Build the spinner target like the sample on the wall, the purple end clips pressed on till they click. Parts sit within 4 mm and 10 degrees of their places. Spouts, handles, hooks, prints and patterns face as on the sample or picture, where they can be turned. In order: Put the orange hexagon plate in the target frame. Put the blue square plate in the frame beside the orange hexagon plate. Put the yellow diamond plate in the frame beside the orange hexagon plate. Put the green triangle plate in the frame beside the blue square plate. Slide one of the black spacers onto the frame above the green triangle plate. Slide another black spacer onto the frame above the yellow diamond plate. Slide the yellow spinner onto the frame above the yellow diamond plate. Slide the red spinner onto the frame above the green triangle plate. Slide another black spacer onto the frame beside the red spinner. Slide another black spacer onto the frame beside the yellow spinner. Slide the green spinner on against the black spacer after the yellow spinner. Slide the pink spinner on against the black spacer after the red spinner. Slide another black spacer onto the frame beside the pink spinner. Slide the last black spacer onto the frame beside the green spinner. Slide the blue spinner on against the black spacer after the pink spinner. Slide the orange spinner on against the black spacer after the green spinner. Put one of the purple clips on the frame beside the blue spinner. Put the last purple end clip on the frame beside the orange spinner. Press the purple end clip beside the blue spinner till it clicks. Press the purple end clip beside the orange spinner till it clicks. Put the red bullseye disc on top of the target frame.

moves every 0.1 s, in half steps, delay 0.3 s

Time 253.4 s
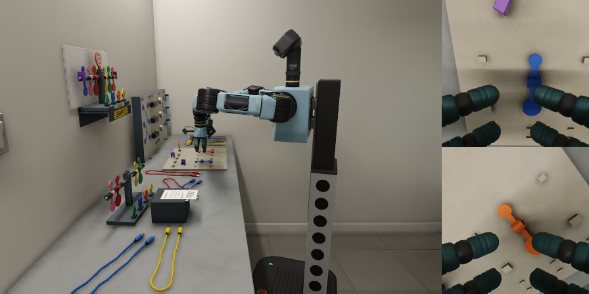C514 R472599683492600498560506580025t519480609i519520609m481520609r481480609e548537709 L472605628500600499500501600025t519521609i519480609m481480609r481521609e486532555

R501522496503456497500
R501522496503456495500
R503522495505456495500
R503522495503456495500
R502520498503460497500
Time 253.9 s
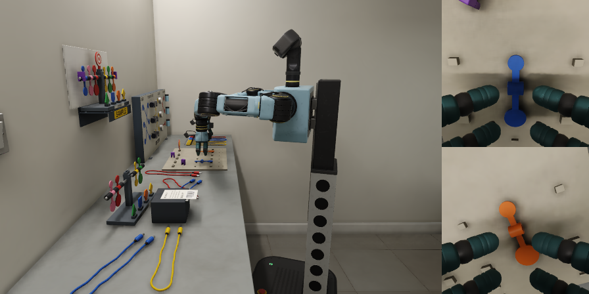C514 R472605683497600498530503595025t519480609i519520609m481520609r481480609e546539708 L472609632500600500500500600025t519521609i519480609m481480609r481521609e487535559

R502516498503468497500 L502498498
R502510498502478498500
R502504498502488500500
hold
hold
